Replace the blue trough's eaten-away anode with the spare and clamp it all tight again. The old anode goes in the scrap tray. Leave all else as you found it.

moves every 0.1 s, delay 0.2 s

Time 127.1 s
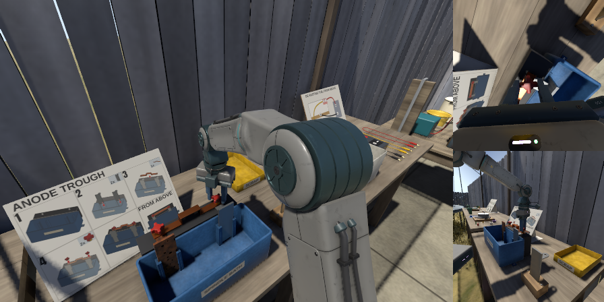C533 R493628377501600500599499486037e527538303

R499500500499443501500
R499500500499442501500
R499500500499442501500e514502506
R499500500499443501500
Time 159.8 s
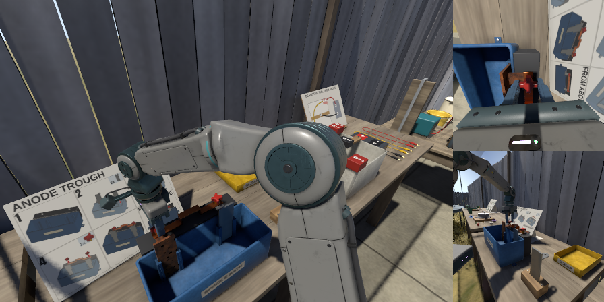C533 R452627348500600501424499565037e525541308

hold
hold
R500500500500504500500
R500500500500521500500
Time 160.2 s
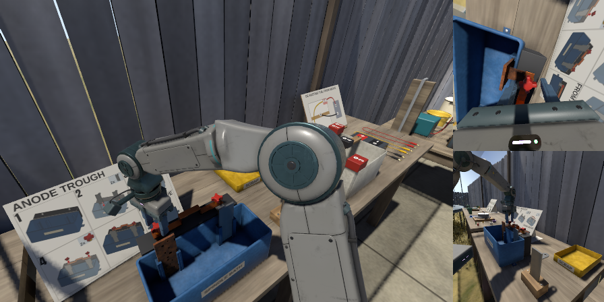C533 R452627348500600500415500553050e526541309

R500500500500540500500
R500500499500552499500
R500500499500554499500
R500500500500554500500
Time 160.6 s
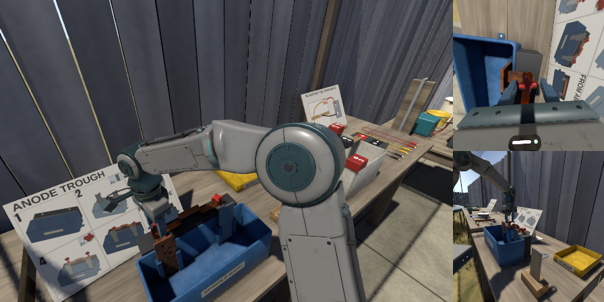C533 R452627348500600500441500580050e523540306

R501500500500553500500
R501500500500554500500
R500500500500554499500
R500500500500554499500
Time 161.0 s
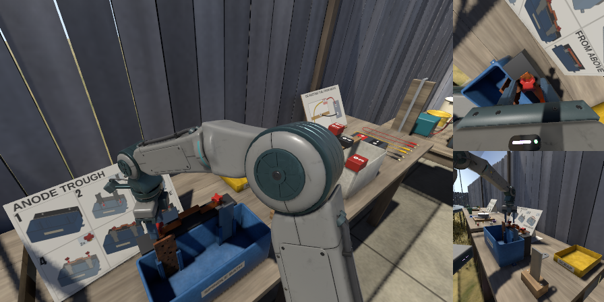C533 R452627348500600500512500599050e520539301

R500500500501553499500
R500500500501553500500
R500499500501553500500
R501500500500554500500
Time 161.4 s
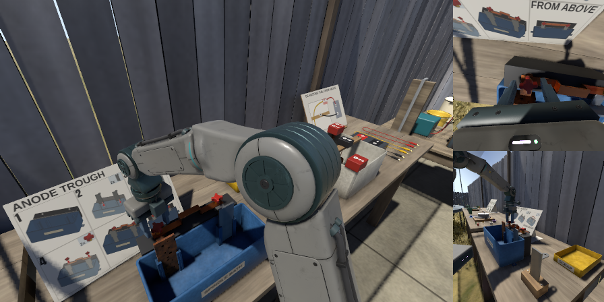C533 R452627348500600500577500563050e517538298

R500500500500554500500
R500500500500554500500
R500500500500551500500
R500500500500538500500
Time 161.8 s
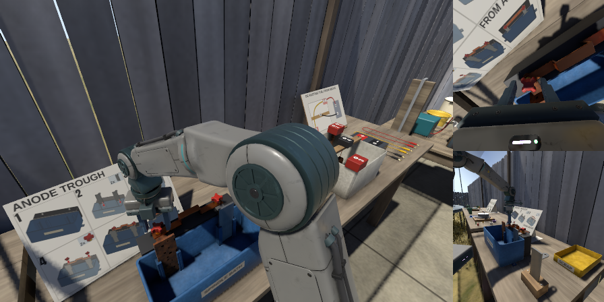C533 R452627348500600500600500493050e514537295

R500500500500523500500
R500499500500511500500
hold
hold
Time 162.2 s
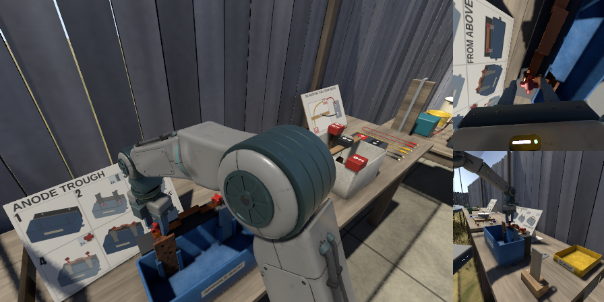C533 R452627348500600500585500447050e513537294

R500500500500499500460
R500500500500499499460
R501500500500500499460
R500500501501500500490
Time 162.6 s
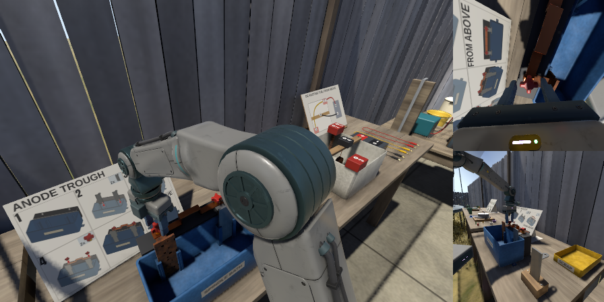C533 R452627348500600499585500447038e513537294

R500500501500496500490
R500500501500478500490
R500500501500459501500
R500499501500447501500
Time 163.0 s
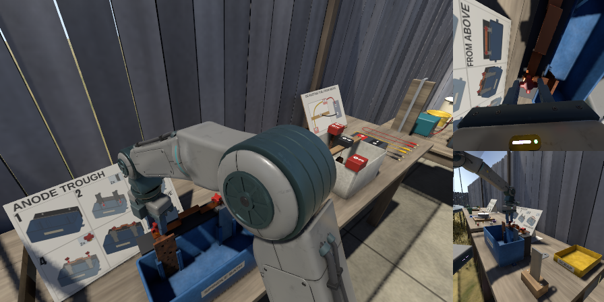C533 R452627348500600499587500450037e513537294

R499499501500444501500e509502509
R499499500500444501500
R499499500500445501500
R499499500499445501500
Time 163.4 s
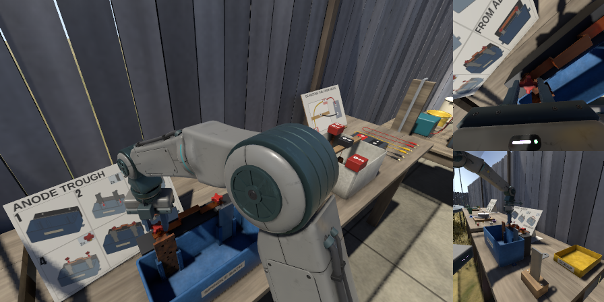C533 R452626348500600500598500521037e516538297

R499499501499444501500
R499498501499444501500
R499498501499444501500
R499498501499443501500
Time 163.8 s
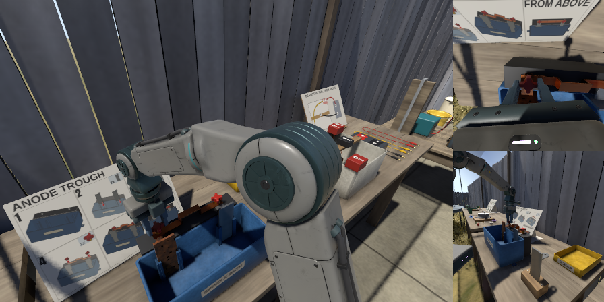C533 R452626348501600500555499583037e519538300

R499497501499441501500
R499496501499440501500
R499496501499440501500
R499495501499440501500
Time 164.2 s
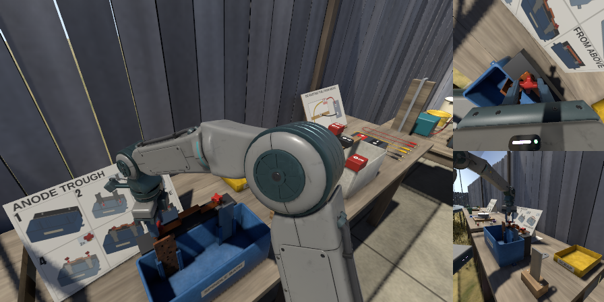C533 R452626348501600501478499597037e522539304

R499494501499440500500e512506516
R499494501499440500500
R500498500499445500500
R501499500500464501500
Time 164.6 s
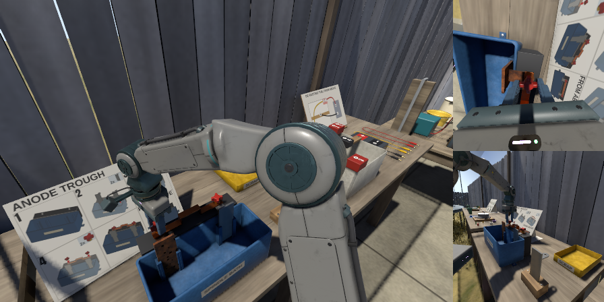C533 R452625348500600500412500548037e526542310

hold
hold
hold
R495498496500516499500
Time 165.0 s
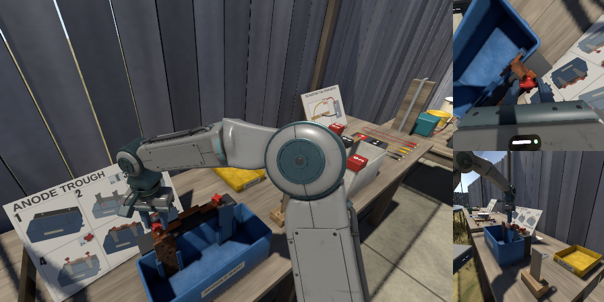C533 R452625348500600500400500508037e528543312

R489497491500533499500
R483498487500546500500
R483501486500551500500
R486505489500544500500
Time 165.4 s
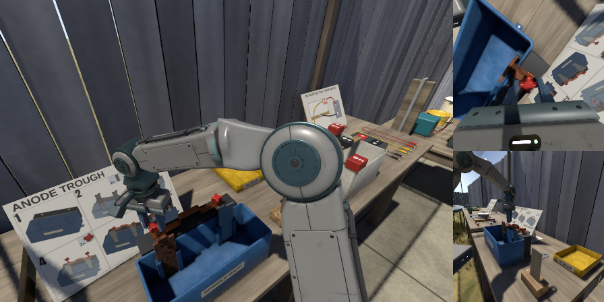C533 R449624346500600500407500537037e524542309

R490509492500532500500
R495514496500517500500
R499515498
R500510500500501500500
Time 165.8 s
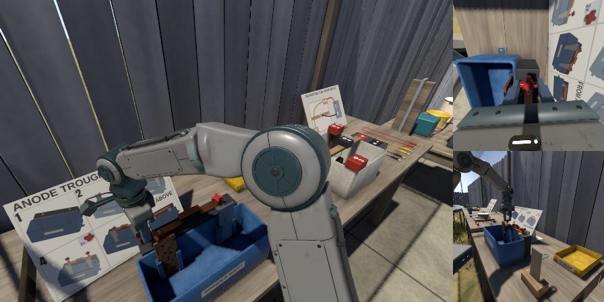C533 R444627342500600500440500580037e519542306

R500503500
hold
hold
R500501500500500500513
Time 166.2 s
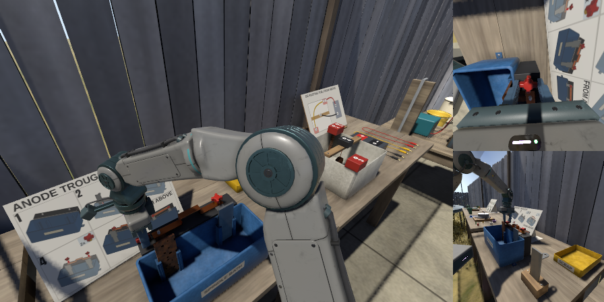C533 R443630342500600500442500582037e518542307

hold
hold
hold
R500494500
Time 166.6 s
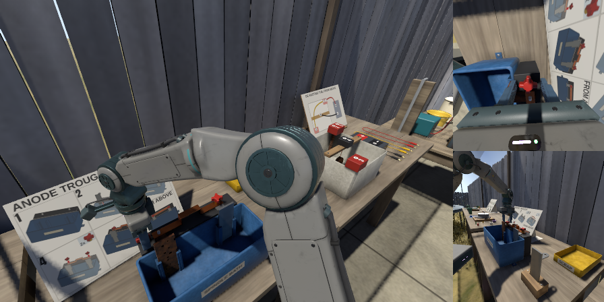C533 R443630342500600500443500582050e518542307

R500482500
R507476504500500500492
R519477513
R532486523
R539493529
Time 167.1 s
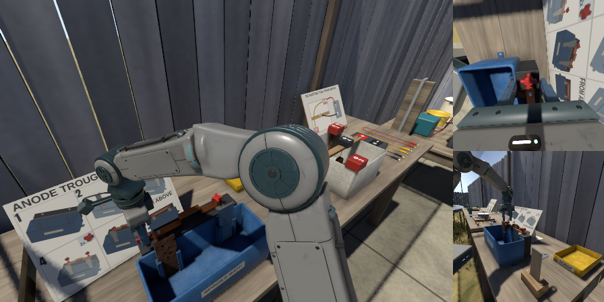C533 R445623343500600500442500582042e521540305

R543499531
R544500532
R540503528
R531509522
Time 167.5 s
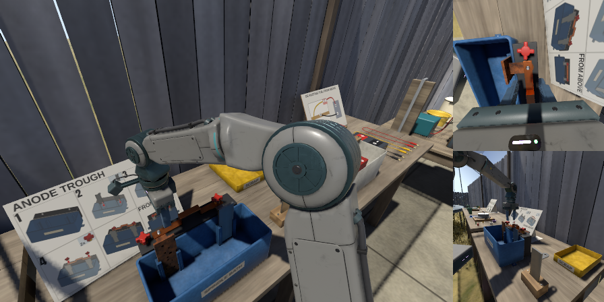C533 R461621354500600500442500582042e530538304

R519514514
R508517506
R502515501
R500510500
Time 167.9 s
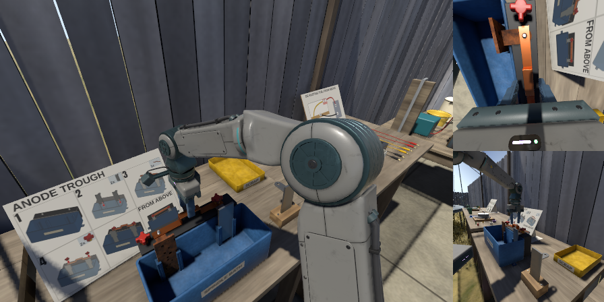C533 R472625362500600500442500582042e533539306

R500504500
hold
hold
R500500500500500500460
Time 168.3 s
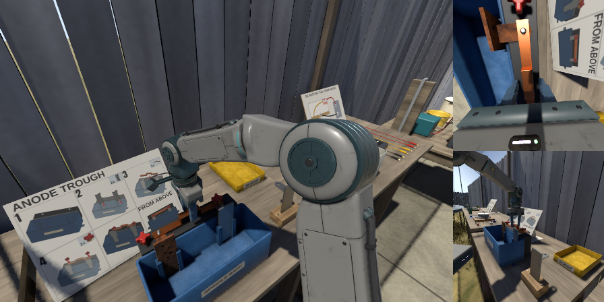C533 R472628363500600500443500582042e533539307

R500500500500500500460
R500500500500500500460
hold
hold
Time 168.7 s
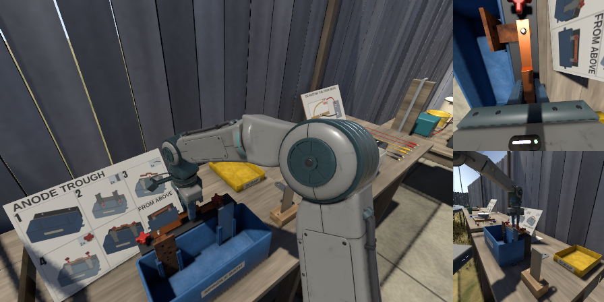C533 R472628363500600500443500582022e533539307

hold
R500498500499500502500
R500496500498500503500
R501495501497500504500
R501495501497500504500
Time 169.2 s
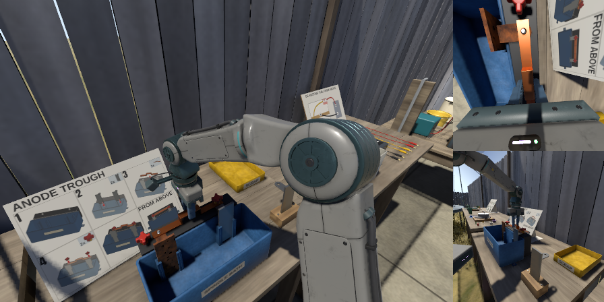C533 R472628363498600499443500582021e533539307

hold
R499498500499501501500
R498498502500504500500
R497498504500507501500
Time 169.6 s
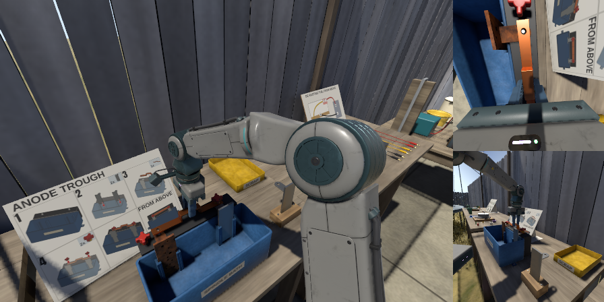C533 R472627363495600496443500582021e535539307

R497499505500508500500
R496499506500508500500
R496500506501508499500
R497501505502507498500
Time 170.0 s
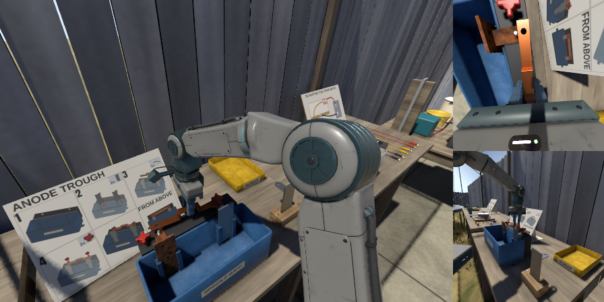C533 R471627365495600496451501587021e534540308

R498502503502504497500
R499503501502502496500
R500503500502501496500
R499503499502500496500
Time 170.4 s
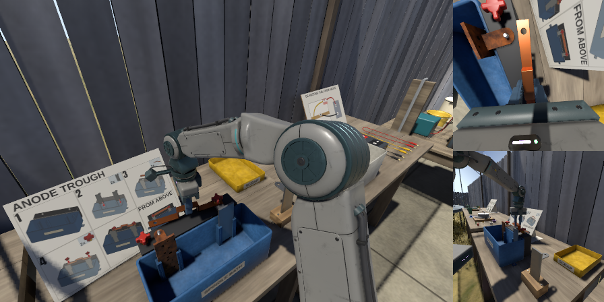C533 R470628366498600499458500591021e531541309

R500502500
hold
hold
R501500500500500500521
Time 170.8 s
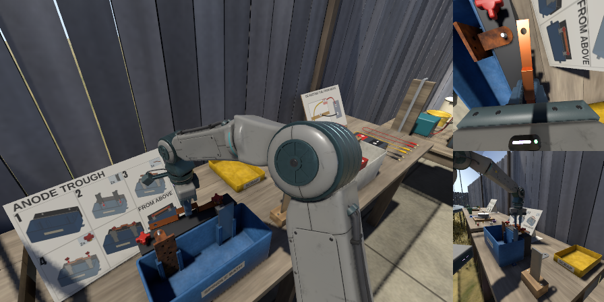C533 R470629366502600501457500591021e530541309

hold
hold
hold
R500498499
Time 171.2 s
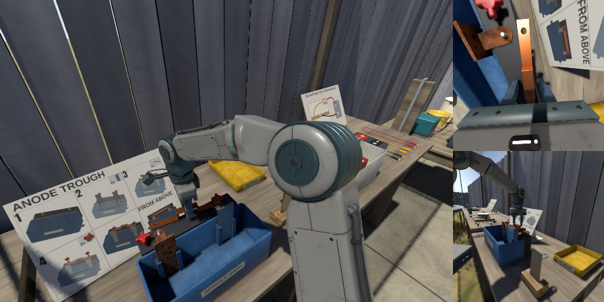C533 R470629366502600501457500591042e530541309

R500487499
R499476498501503501532
R496475489505515504500
R493483478509529508500
R491492469510538512500
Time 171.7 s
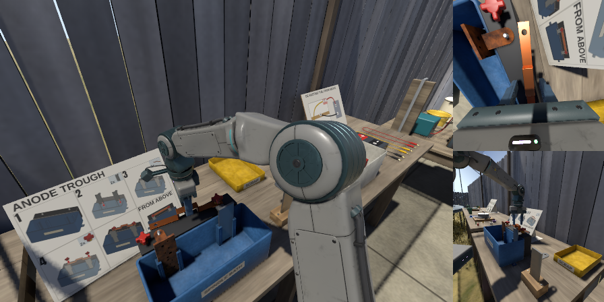C533 R470623366501600502461498592074e530538304

R491498468510541515500
R491502468509541518500
R490502467507541520500
R490502467505540522500
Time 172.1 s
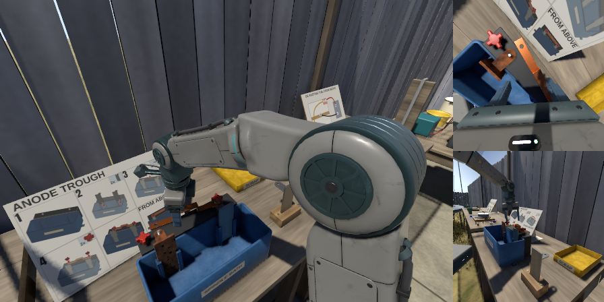C533 R466620354488597519514483597075e531530283

R491501469504539523500
R492501472503534522500
R493500475502528519500
R496501485500517512500
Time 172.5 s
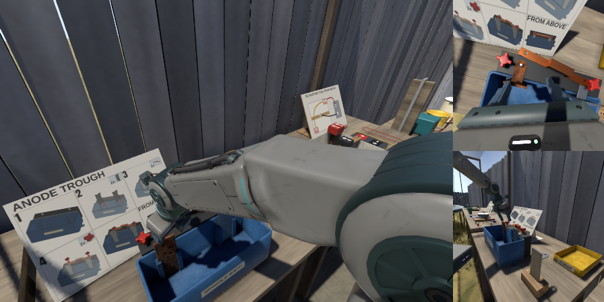C533 R462621341474589537568489573074e534527264

hold
hold
hold
R497511504500500500500
